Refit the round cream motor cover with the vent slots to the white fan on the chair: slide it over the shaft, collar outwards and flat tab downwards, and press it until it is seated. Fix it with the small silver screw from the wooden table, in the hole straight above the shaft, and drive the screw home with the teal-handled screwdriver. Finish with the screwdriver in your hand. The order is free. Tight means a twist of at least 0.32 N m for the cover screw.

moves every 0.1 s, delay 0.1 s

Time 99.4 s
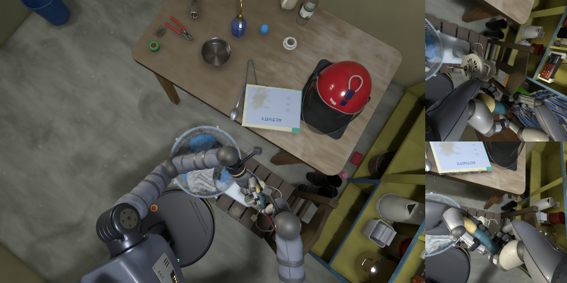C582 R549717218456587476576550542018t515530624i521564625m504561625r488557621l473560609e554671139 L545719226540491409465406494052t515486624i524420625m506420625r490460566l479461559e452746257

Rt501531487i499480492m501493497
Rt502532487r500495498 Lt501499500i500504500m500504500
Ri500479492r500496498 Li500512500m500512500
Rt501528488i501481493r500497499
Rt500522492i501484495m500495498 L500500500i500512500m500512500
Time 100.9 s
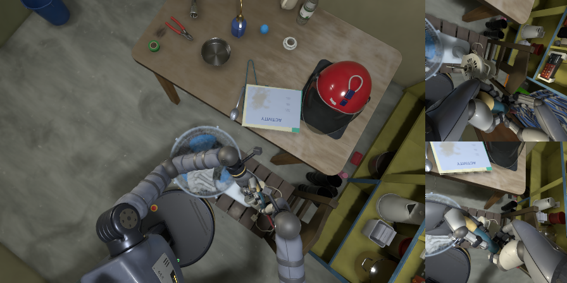C582 R549717219456587476576550542017t515531624i520565625m504561625r488557621l473560609e554671139 L545719226540491409465406494017t516471623i523438624m506440623r490460559l479460554e452746256

Rt500507498i500495499m500498499r500499500 Lr500499497l500499498
Rt500499500i501501500m500501500r500501500l500501500
Rt500498500i500502500m500502500r500502500l500503500
Rt500498500i500502500m500503500r500503500 Lt502474491r500499499l500499499
hold
Rt500496500i500504500m501505500r500505500l500505500
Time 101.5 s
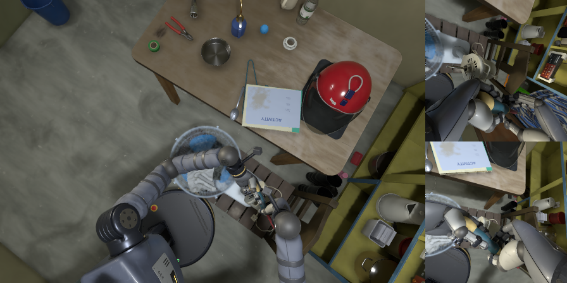C582 R549717219456587476576550542023t515527625i520568626m504564625r488559621l473563609e554671139 L545719226540491409465406494017t515472623i525439625m507441624r490459557l478459552e452746256

Rt500497500i500503500m500504500r500509500l500508500 Lt503474491m499511495r499499499
Rt500498500i501500500r500508501
hold
Rt500497500i500501500m500504500r500505500l500504500
Ri500502500r500504500
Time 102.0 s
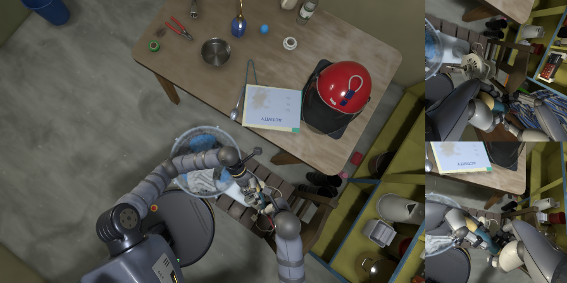C582 R549717219456587476576550542029t515525624i521569626m504568625r488568622l473570609e554671139 L545719225540491409465406494017t516471623i525439625m507441624r490458556l478459551e452746256

Rt500498500
hold
R500499500t500498500i500502500m500502500r500502500l499503500
R502496501r500502500
R504491502t500497500i500503500m500502500r500503500l500503500 Lt504475491
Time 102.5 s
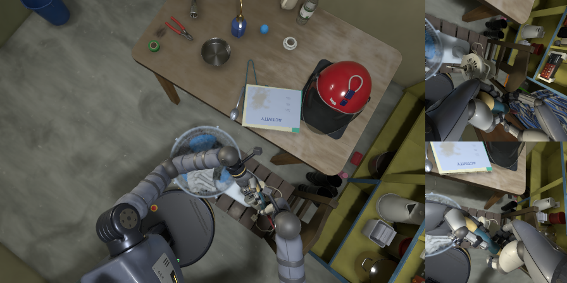C582 R549717219456587476576550542035t515522624i521572626m504572625r488573622l473575609e554671139 L545719225540491409465406494017t516471623i525439625m507441624r490458556l478459551e452746256

R507485504
R509480505m500501500l500501500
R509481505
R507485504
R504492502
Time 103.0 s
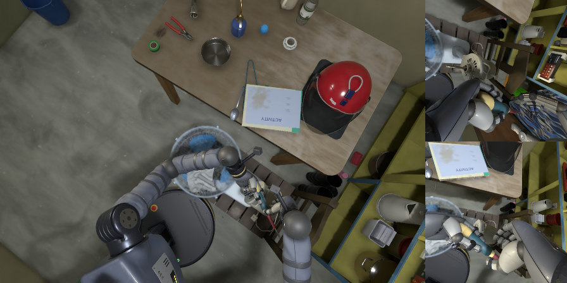C582 R553709221456587476576550542040t515519624i521574626m504574625r488575622l472577609e552667142 L545719225540491409465406494017t516472623i525439625m507441624r490458556l478459551e452746256

hold
hold
hold
R498496495501504501500
R495491489503509503500
R491485479505516506500
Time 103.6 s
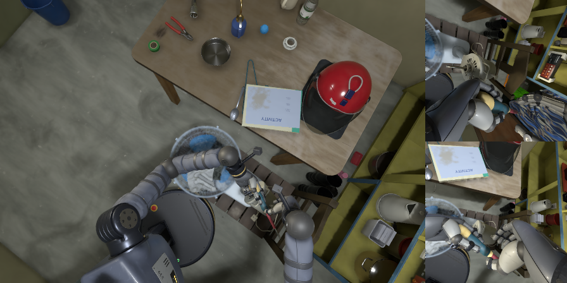C582 R553707221455586477576550541040t515519624i521574626m504574625r488575622l472577609e552666142 L545719226540491409465406494017t516472623i525439625m507441624r490458556l478459551e452746256

R488484469506522509500
R487490457506526510500
R486499450505526509500
R486505445504525508500
R487508444503523507500
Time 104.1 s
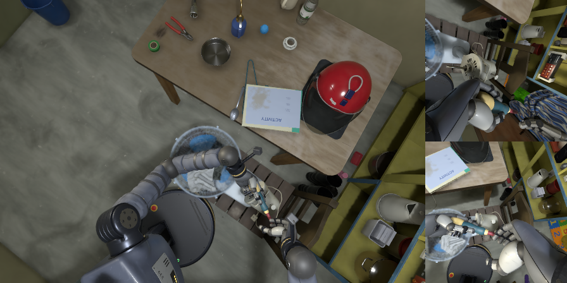C582 R547702204441580507580558515040t515519624i521574626m504574625r488575622l472577609e558668118 L545719225540491409465406494017t516472623i525439625m507441624r490458556l478459551e452746256

R488510444502523507500
R488513445501523506500 L500499501
R487516450501525507500 L499497507502498499500
R488518456502527508500 L496494516503496499500e497498505
R490519463502527510500 L494490528505494499500
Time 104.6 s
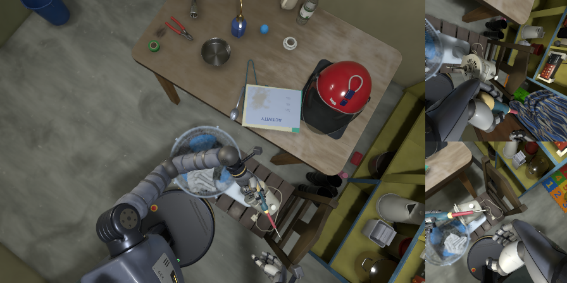C582 R540707177442572537573567484040t515519624i521574626m504574625r488575622l472577609e554675085 L545718226540492409465407493017t516472623i525439625m507441624r490458556l478459551e452746257

R491519470503527512500e477510456 L492487537507493498500
R492521474504527512500e474508458 L491484542508492497500t503473490i496516493m499512494
R492523476503527512500 L489483541508491498500t504470488i496518492m499514493
R492523477503526513500 L488481539508491498500t505466485i496520491m498516492
R492524478503526514500 L487479538508492497500t505463483i496522490m498517491
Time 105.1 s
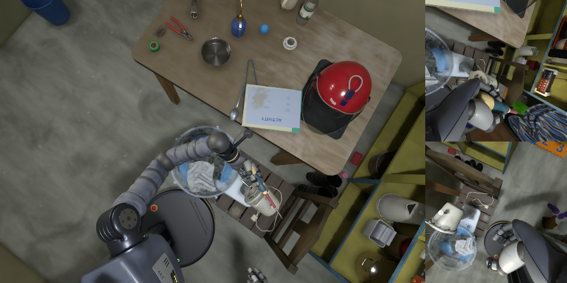C582 R535719161458557570538582457040t515519624i521574626m504574625r488575622l472577609e538682057 L541711247554502416464410475017t516472623i524439625m507441624r490458556l478459551e447740267

R492525480502526514500 L486478538508492497500
R492525482501526514500 L485477536508492497500i498522491
R492525484501526514500 L484475535508492497500
R493525486501526515500 L483474533509492497500t502464483i502523490m503514492
R493525488500525516500 L482473531509492497500
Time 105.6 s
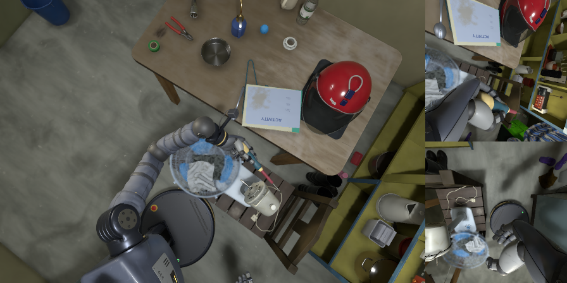C582 R533730152480547586497588452040t515519624i521574626m504574625r488575622l472577609e526683046 L534700265564510424464416459015t519471623i523438625m502444623r490458556l478459551e442734275

R493524490500525516500 L481472530508492497500t500465485i496521491m502513493
R494524493499525516500 L480471528508492496500t500467486m500513493
R494523494499525516500 L479470526509492496500t499468487i496519492m499512493
R494523495499525516500 L478469524509492497500t499470488i497518493m499512494e492484511
R494523495499524517500 L478468523509492497500t499472489m499511494
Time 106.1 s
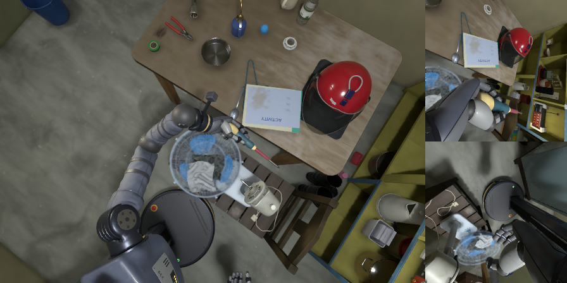C582 R530743148509545589452580464040t515519624i521574626m504574625r488575622l472577609e518683041 L524686282576517437467427441016t518471623i523439625m506442624r490458556l478459551e435725282

R494523496499524517500 L477467521509493496500i497517493r500499500
R495523497498524517500 L476466519509493496500
R495522498498524518500 L475466517509493497500t500471488i497519492m500513493
R495523498498524518500 L474465515510492497500t500469488
R495523497497523518500 L474465512510492496500e478476510
